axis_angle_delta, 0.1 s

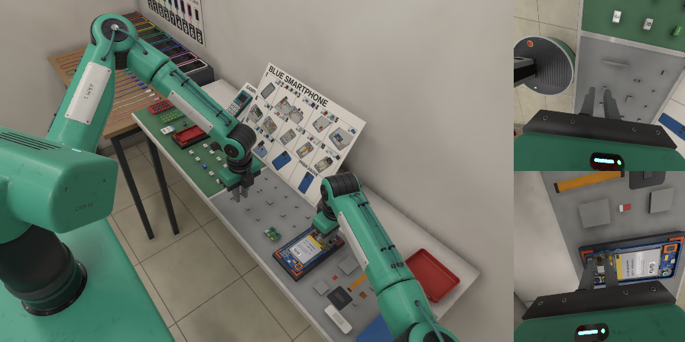R 626 -27 34, 5 1 -100, -100 -1 -5, 17. L 503 220 65, -1 0 -100, 100 2 -1, 17. Base. Camera 138 -329 839, 43 55 -71, 80 -61 1

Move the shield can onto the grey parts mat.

right position: 0.0 0.0 -0.2; rotation: 0.07 0.99 0.10 0.2; gripper: 1.2
left position: 0.0 0.0 0.0
base: 0.0 0.0 0.0
